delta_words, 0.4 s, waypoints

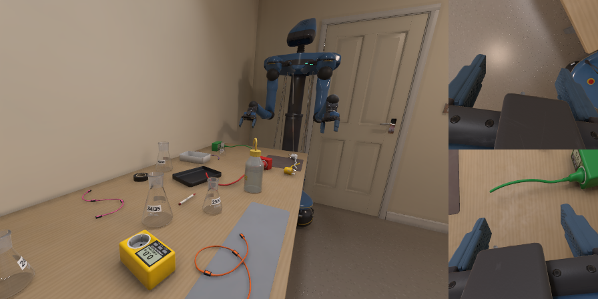R 180 137 1471, -29 71 -65, -91 0 41, 94. L 728 131 1288, -14 94 -31, -37 25 90, 94. Base. Camera 324, 1 22 97, 100 -4 0

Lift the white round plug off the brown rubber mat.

R right 1 L right 1 tipaway 0 B499599371
